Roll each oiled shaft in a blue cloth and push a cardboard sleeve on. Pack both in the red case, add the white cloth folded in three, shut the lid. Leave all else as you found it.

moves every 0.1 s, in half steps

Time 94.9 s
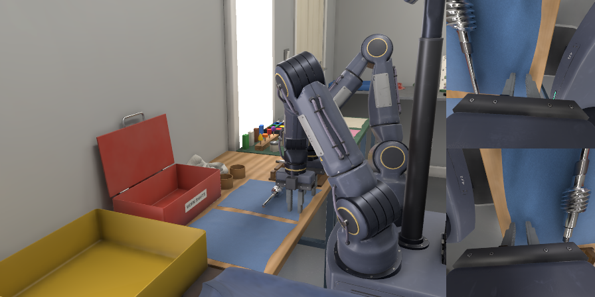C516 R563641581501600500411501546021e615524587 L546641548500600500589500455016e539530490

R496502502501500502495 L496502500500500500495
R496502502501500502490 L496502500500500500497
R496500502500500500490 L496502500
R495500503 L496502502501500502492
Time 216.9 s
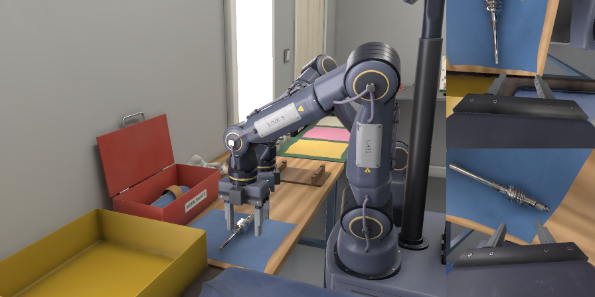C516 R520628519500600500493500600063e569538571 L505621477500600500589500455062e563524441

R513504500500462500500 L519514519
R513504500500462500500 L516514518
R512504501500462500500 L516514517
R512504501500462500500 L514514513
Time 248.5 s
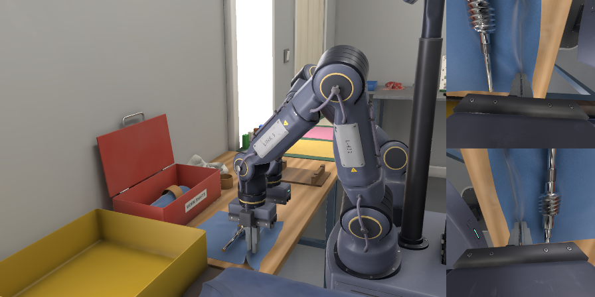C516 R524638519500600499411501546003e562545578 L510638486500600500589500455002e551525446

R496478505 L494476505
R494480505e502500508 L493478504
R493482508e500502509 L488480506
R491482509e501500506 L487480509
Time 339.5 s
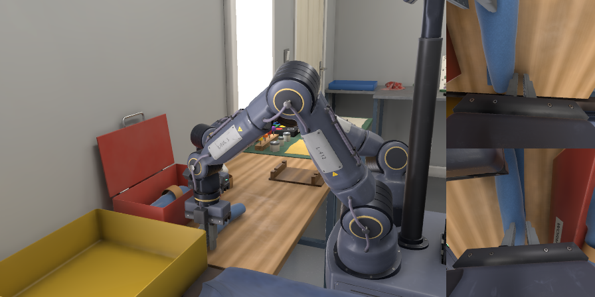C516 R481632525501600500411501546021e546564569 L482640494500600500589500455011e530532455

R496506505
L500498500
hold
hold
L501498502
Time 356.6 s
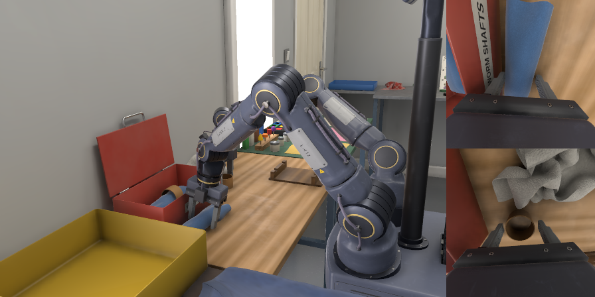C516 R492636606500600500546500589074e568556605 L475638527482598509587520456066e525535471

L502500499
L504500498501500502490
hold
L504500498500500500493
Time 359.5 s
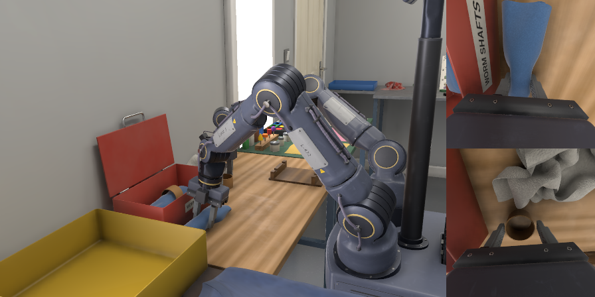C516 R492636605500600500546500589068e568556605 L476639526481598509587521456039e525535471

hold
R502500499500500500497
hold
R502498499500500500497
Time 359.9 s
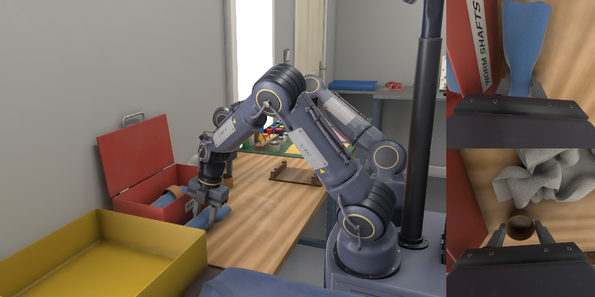C516 R492636605500600500546500589062e568557605 L476639526481598509587521456039e525535471

hold
R502498499501500502497
hold
R503498501500500500500
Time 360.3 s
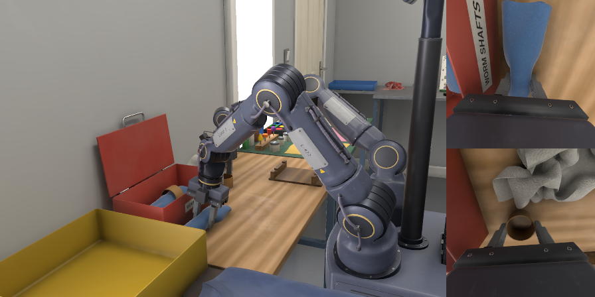C516 R492636605500600500546500589059e568556605 L476639526481598509587521456039e525535471

hold
hold
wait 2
R502496499
R502492499 L504496498
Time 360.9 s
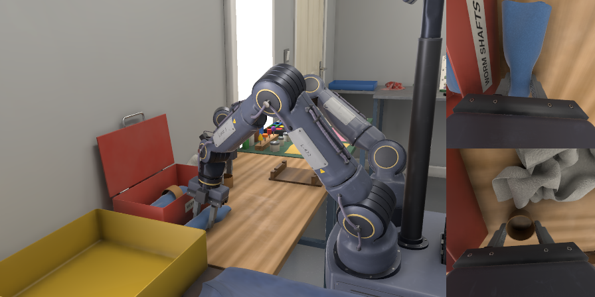C516 R492636606500600500546500589059e568556605 L476639526481598509587521456039e525535471

R502484499 L505490497499500498500
R502476499 L505484497
R502470499 L505476497499500498500
R502464499 L506472499
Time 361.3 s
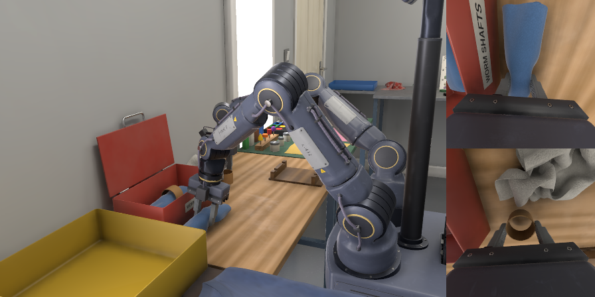C516 R492631606500600500546500589059e569555604 L477636526483598508588519456039e526534470

R504462498498500501500 L509468500498500496500
R505464502496500502500 L512464501498500496500
R512466505491500505500 L517462502496502493500
R518468509486500507500 L523464506495502491500
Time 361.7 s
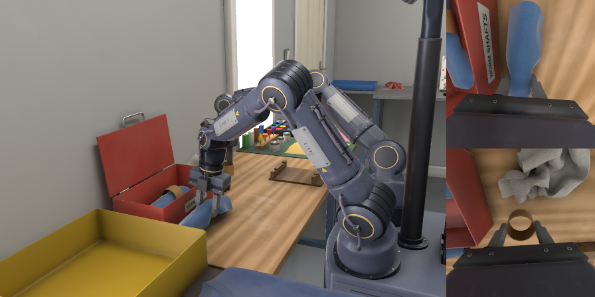C516 R494623606498600495546505589059e571552604 L479630526487599506588515455039e528533468

R524472512481500510500 L531464511494500488500
R531474516475500513500 L535460515493500486500
R536476517472500515500 L536460517492500484500
R537476519468500517500 L539462518493500481500
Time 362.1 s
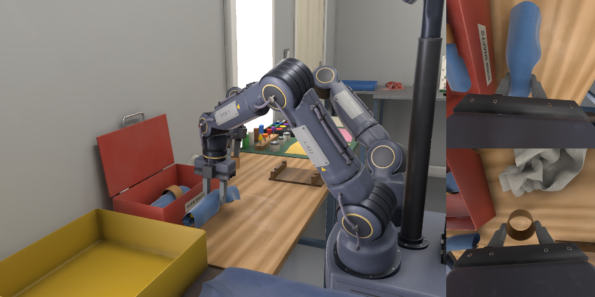C516 R500618610488597477544526586059e582550611 L486622529498600501589502455039e529532470

R537476519468500517500 L541464522491500482500
R537476519468500517500 L540468524491500482500
R537474519468500517500 L539472527491500482500
R537474519468500517500 L538476530492500484500
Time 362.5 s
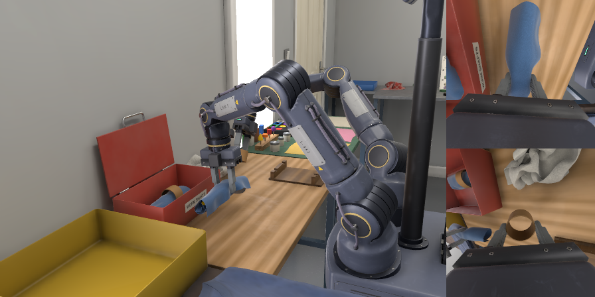C516 R507613614477587456540550577059e594551619 L494617535511599494588488455039e528533474

R536474517470500516500 L538482534492500484500
R535478515472500515500 L540486538492500484500
R535482511472500515500e543524530 L537488537492500484500
R537484510470500516500 L538486539493498483500
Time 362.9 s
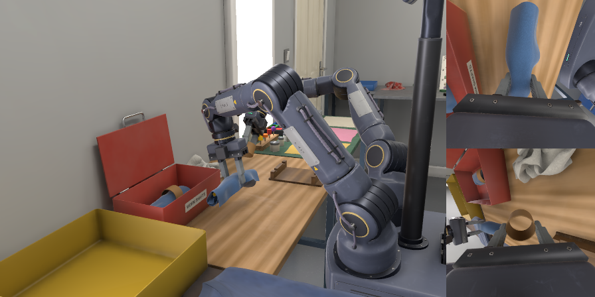C516 R514609617468572439533569564059e604554624 L502614543522597488586475456039e525536482

R539486506467500515500 L538486539493500483500
R536488504468500517500 L538488539492500484500
R536490504468500517500 L536488538492500484500
R539490505468500517500 L536486538492500484500
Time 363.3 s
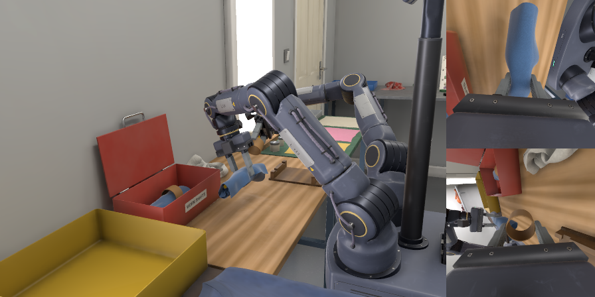C516 R522607619461552424524585546059e613559629 L509612552533593483583463458039e523540492

R539492505468498517500 L537486537493500483500
R539490505468500517500 L540486538493500483500
R539490505468500517500 L537488537492500484500
R539488505470500516500 L534488534493500486500
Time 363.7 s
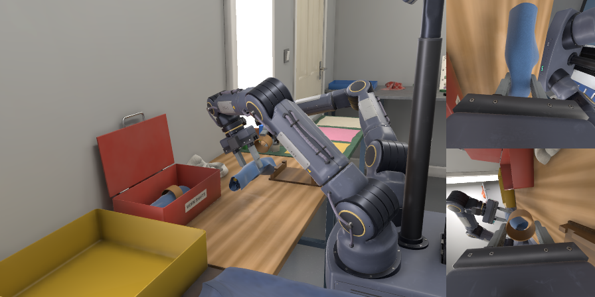C516 R530605621456528415513596525059e621566634 L517610560543587477578451461039e522545501

R539490505470498516500 L529488530494500488500
R537490506472500515500 L524488524496500488500
R532492506475500513500 L516492514498500492500
R526492502479500511500 L508494507498498496500
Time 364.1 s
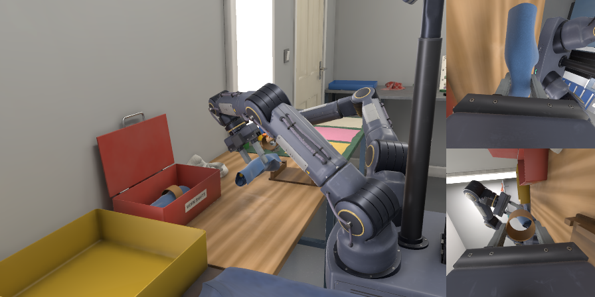C516 R536604623454509412504600508059e627573636 L521609565549584475575445462039e522550507

R518494500484498508500 L505494502499500498500
R512496501491498505500 L502496499499500498500
R506496499496500502500
hold
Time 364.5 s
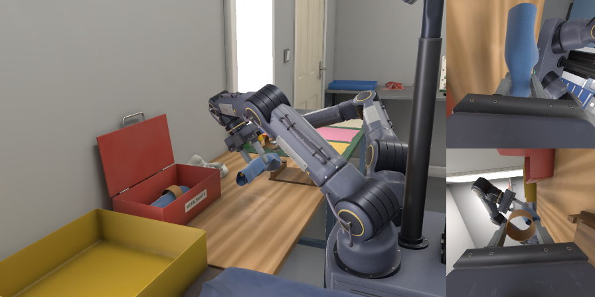C516 R539603623454500411500600499059e629577637 L521609566550583474574444463039e522550508

L501496497
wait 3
R500498496
R499498494 L500496496
hold
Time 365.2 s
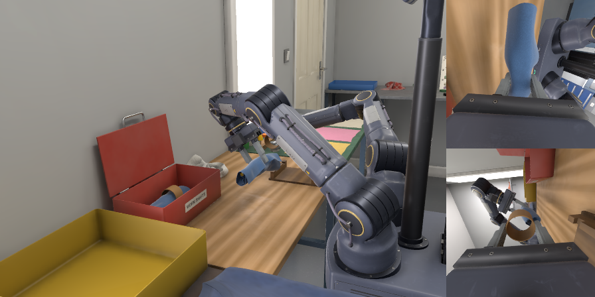C516 R538603623454500411500600500059e629577637 L521609565550583474574444463039e522550508

hold
hold
R502498495 L501496497503500496500
R504498491500502500500 L501496497504500495500
R505498484500504500500 L501496497507502492500
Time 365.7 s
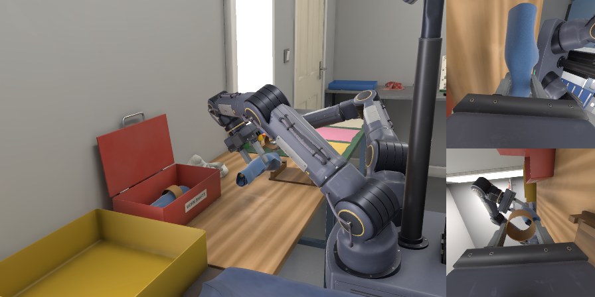C516 R539603622454500411500600499059e629576637 L521609565551582475573443462039e522550508

R507498478500504500500 L504496498510502488500
R508498476500506500500 L504496498512502485500
R508498473501506502500 L502496499513502482500
R510498472501506502500 L501496497513502482500
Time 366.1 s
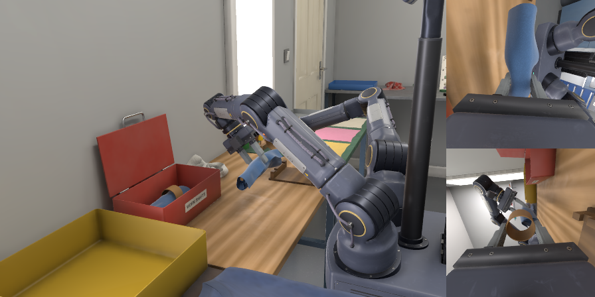C516 R540603618450499413500600499059e634573635 L522609566558579481567440456039e519552505

R508498471500506500500 L502496499513502482500
R508498471500508500500e522490491 L503496496513502482500
R509498470502506499500e524490490 L501496497513502482500
R510498472502506499500e521488489 L501494497513502482500
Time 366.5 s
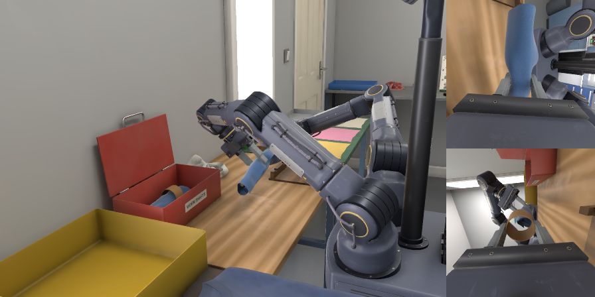C516 R542603612446500416500600500059e639570633 L522609566568572487558436450039e515554503

R508498473500506500500 L502494499514502484500
R508498471500506500500 L504496498512500485500
R509498470500506500500 L501496497510500485500
R508498473500506500500 L501496497508502489500
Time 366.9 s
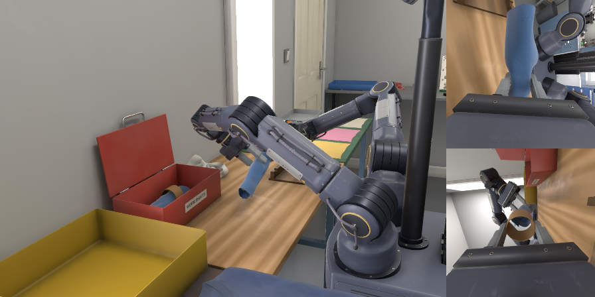C516 R543603607442500418500600500059e642567631 L522608566575565493551435444039e512557500

R507498478500506500500 L501496497505502493500
R507498483
R505498488500502500500
hold
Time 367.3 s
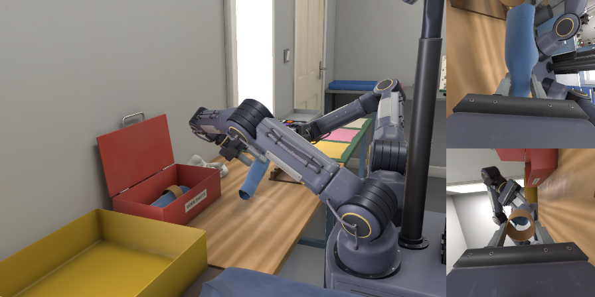C516 R544603603440500420500600499059e645565629 L522608566577563493548435442039e511558500

hold
hold
R499498494
R497498490500496500500
R494498485500494500500
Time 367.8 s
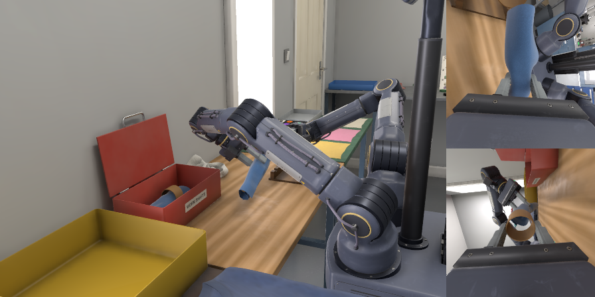C516 R544603603441500420500600499059e644565629 L522608566577563493548435442039e511558500

R493500483500494500500
R493500481500492500500
R493498481501492502500
R493498483501494502500
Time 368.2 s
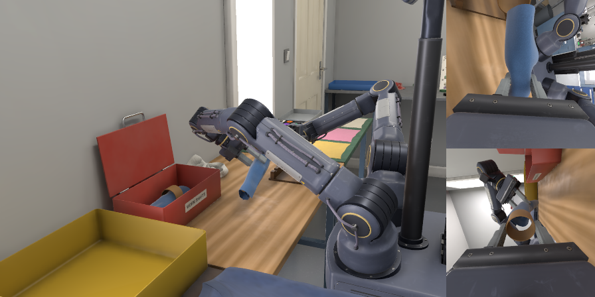C516 R542603600445499416500600499059e641567631 L522608566577563493548435442039e511558500

R496498484500496500500
R496498484
R495498487
R495498487
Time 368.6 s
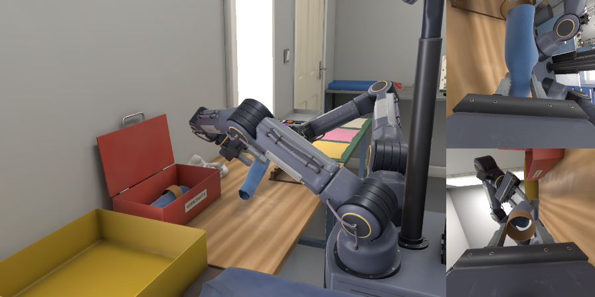C516 R541603597447499415500600499059e640567631 L522608566577563493548435442039e511558500

R495498487
R495498487
R496498488
R497496490
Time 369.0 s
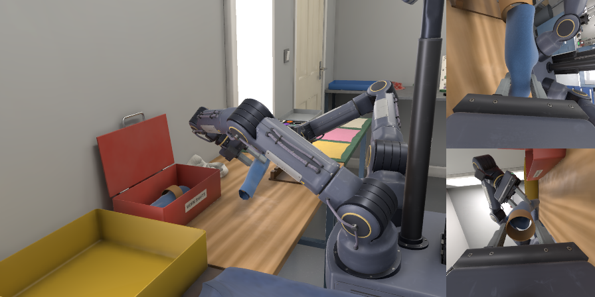C516 R540603595447499415500600499059e639567631 L522608566577563493548435442039e511558500

R499492494
R500490496
R501490497
R501490497
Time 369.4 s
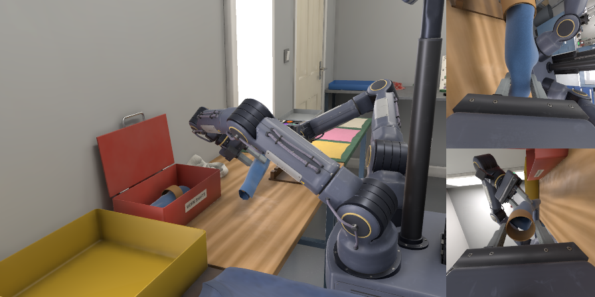C516 R540602594447499415500600499059e639566631 L522608566577563493548435442039e511558500

R501490497
R501490497
R501490497
R501490497
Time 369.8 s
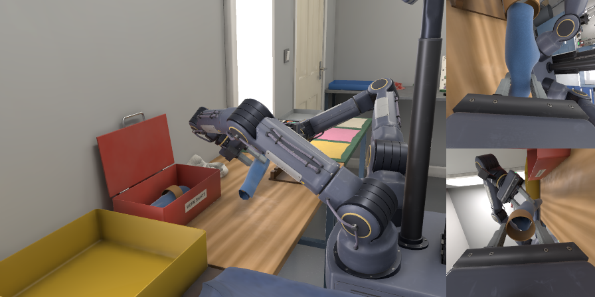C516 R540600594447499415500600499059e640565630 L522608566577563493548435442039e511558500

hold
hold
R501496497
hold
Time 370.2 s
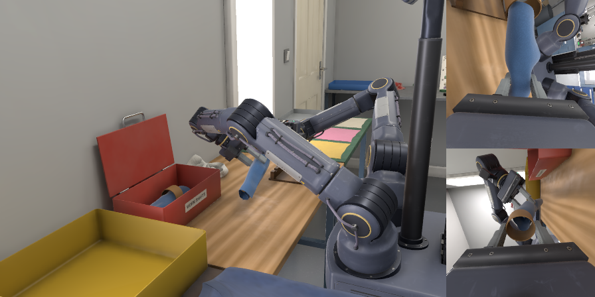C516 R540600594447499415500600499059e640564630 L522608566577563493548435442039e511558500

hold
R501498497502496499500
R500498496504494498500
R497498495505492497500
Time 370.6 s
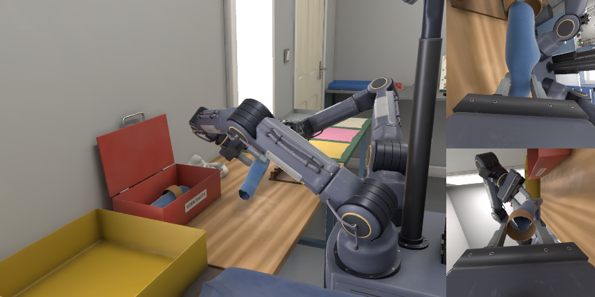C516 R540599594448501414501600500059e639564630 L522608566577563493548435442039e511558500

R497498495505490497500
R498498496505488497500
R498498496507488496500
R498496496508488498500
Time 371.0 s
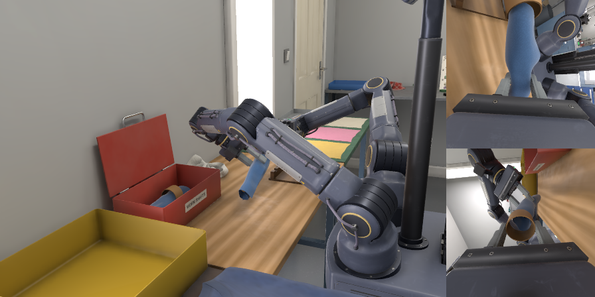C516 R539599594456505411503600505059e635563631 L522608566577563493548435442039e511558500

R497496495506490499500
R497496495505490497500
R498498496505490497500
R500498496505492497500
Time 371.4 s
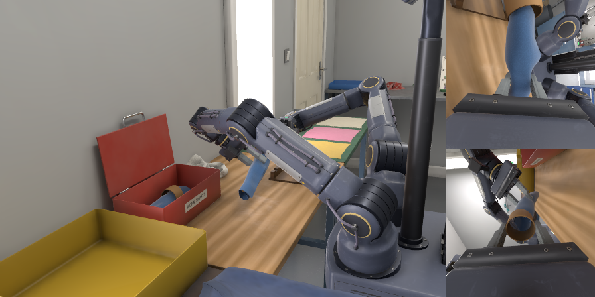C516 R538599594463510408504599509059e631563631 L522608566577563493548435442039e511558500

R502498495505494497500
R503498494
R505498493502500499500
R505498493502504499500
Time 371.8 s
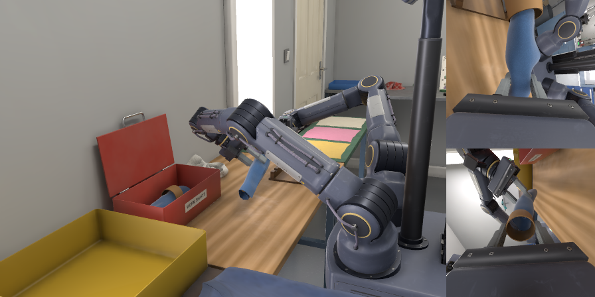C516 R539599593465513407505599512059e630562631 L522608566577563493548435442039e511558500

R503498492504506500500
R500498491504506500500
R500498491504506498500
R500498491504506498500
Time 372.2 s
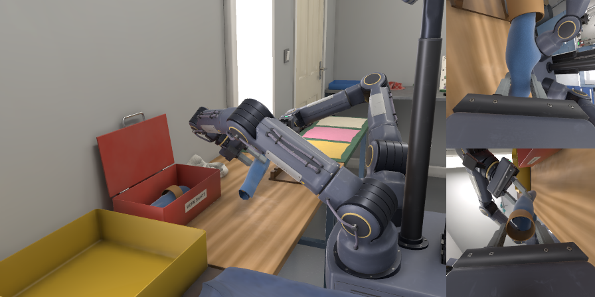C516 R539599592461515409506599514059e632559629 L522608566577563493548435442039e511558500

R499498489505506497500
R497498490505508497500
R497496490505508497500
R500496491504506498500
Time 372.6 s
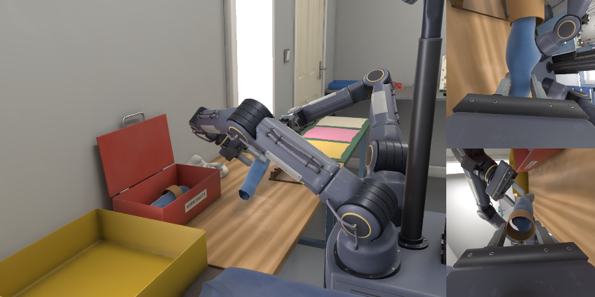C516 R538599590457519412509598517059e633555626 L522608566577563493548435442039e511558500

R501498493502504499500
hold
hold
hold
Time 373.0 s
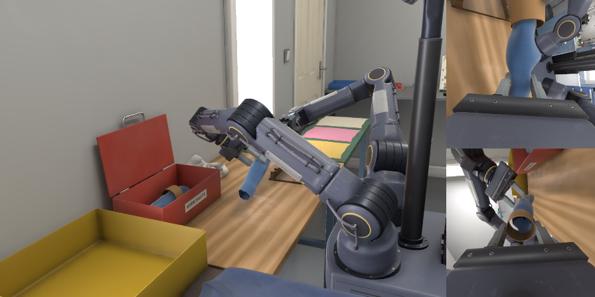C516 R538599590455520413510598518059e634554625 L522608566577563493548435442039e511558500

R500498496503500501500
R497498495
R495498491504500498500
R494500489505500497500
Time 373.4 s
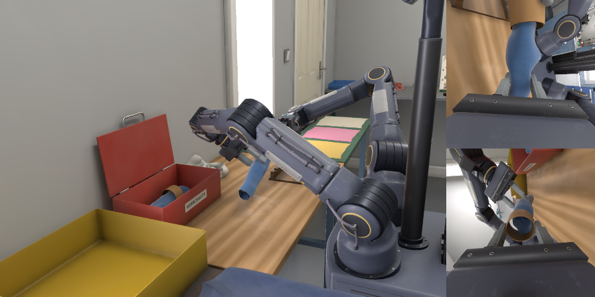C516 R537599589455522413510598520059e633554625 L522608566577563493548435442039e511558500

R494500488507500496500
R494498488507500496500
R494498488505500497500
R494498488505500497500
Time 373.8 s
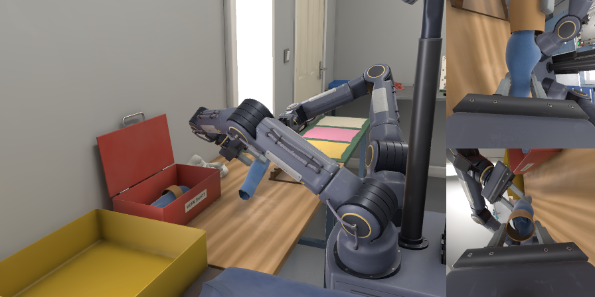C516 R536599587456527414513596524059e632551623 L522608566577563493548435442039e511558500

R494500488505500497500
R493498486507500496500
R494498488505500497500
R494500488505500497500
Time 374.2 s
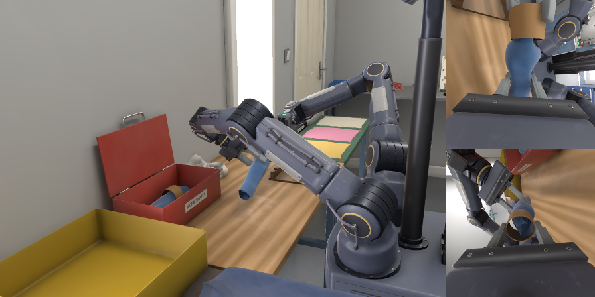C516 R534599585457531415515595528059e630549622 L522608566577563493548435442039e511558500

R492502489
R492500489504500500500
R494500488504500500500
R494500488504500498500
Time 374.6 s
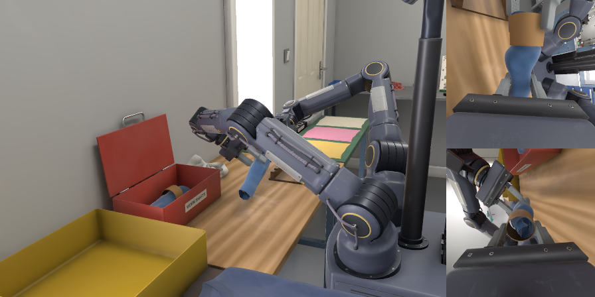C516 R532599583457534416515594530059e629548621 L522608566577563493548435442039e511558500

R493502486
R492502489504500498500
R494502488
R494500488504500498500
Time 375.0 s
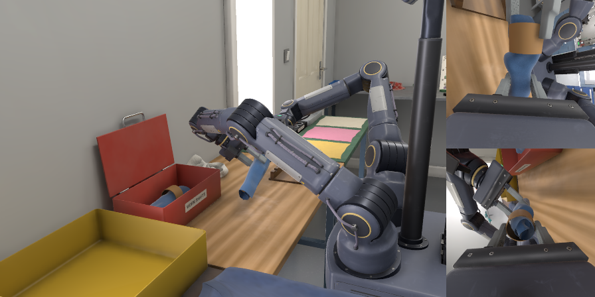C516 R531600581458536417517593532059e627548621 L522608566577563493548435442039e511558500

R494500489
R496500493
hold
hold
hold
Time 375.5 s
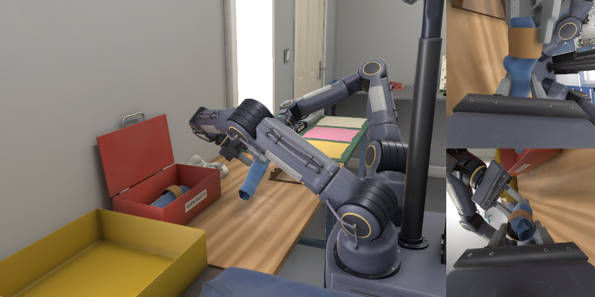C516 R530600580458537417517593533059e626548621 L522608566577563493548435442039e511558500

R501498497503498505500
R502498499505496509500
R502498499508494516500
R503496501511490521500
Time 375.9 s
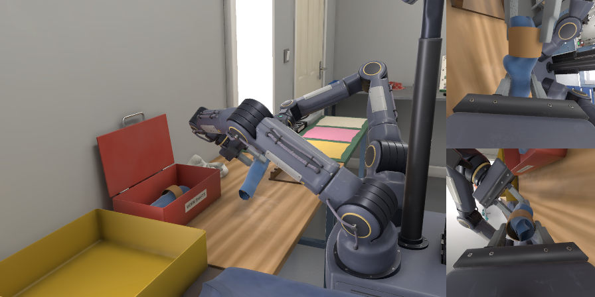C516 R530600580457537417508592537059e627548621 L522608566577563493548435442039e511558500

R504498500513488525500
R503498501514488527500e507516514
R503498501515488528500
R503496501515488528500
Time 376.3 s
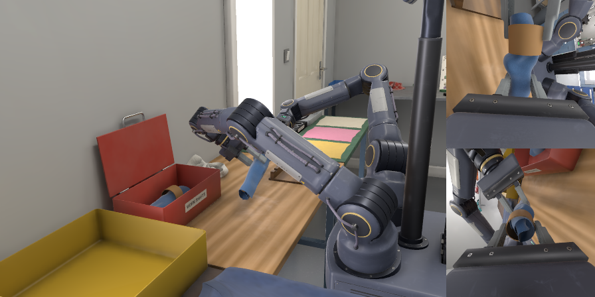C516 R530600581458537417486588546059e628551624 L522608566577563493548435442039e511557500

R503498501514488527500
R503498501514488527500
R503496501514488527500
R504498500516488526500
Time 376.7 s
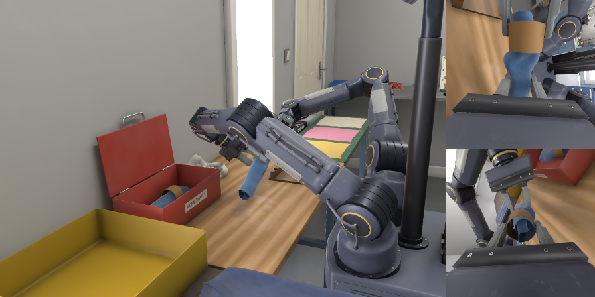C516 R531600581458537417468580552059e630554625 L522608566577563493548435442039e511558500

R504498500513490525500
R503498501513490525500
R503498501510492519500
R502496499506494512500
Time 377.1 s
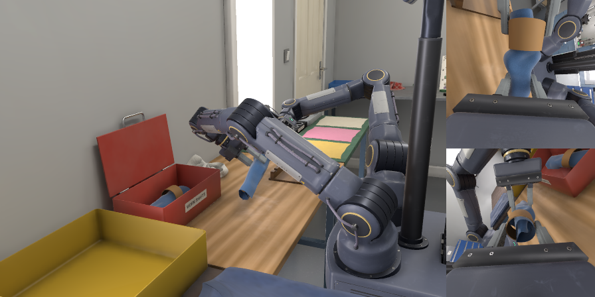C516 R531600582457537417451567555059e631556627 L522608566577563493548435442039e511558500

hold
R501498497
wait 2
R500500496503498505500
R500500496506496511500
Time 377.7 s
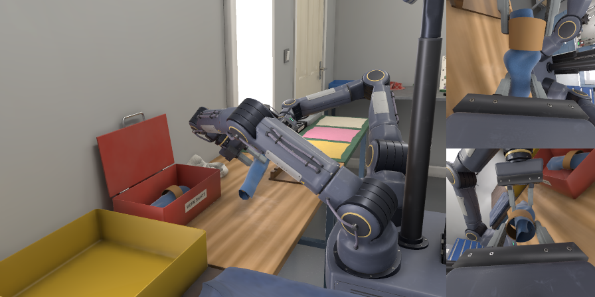C516 R531600582458537417448565556059e631557627 L522608566577563493548435442039e511558500

R500500496509492518500
R499500494513488525500
R496500493517488527500
R496500493518486529500
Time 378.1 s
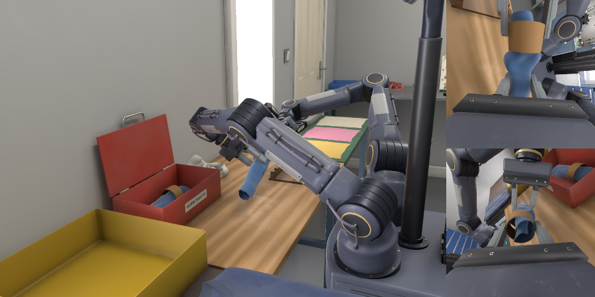C516 R530600581458537417435551556059e631559629 L522608566577563493548435442039e511558500

R496500493517486532500
R496500493517486532500
R496500493516488530500
R498502492515486528500
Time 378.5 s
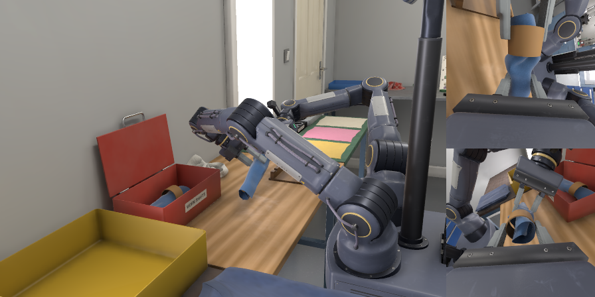C516 R530600581458537418422531554059e631564631 L522608566577563493548435442039e511558500

R498502492515486528500
R495500491516486530500
R495500491518488529500
R496500493517488527500
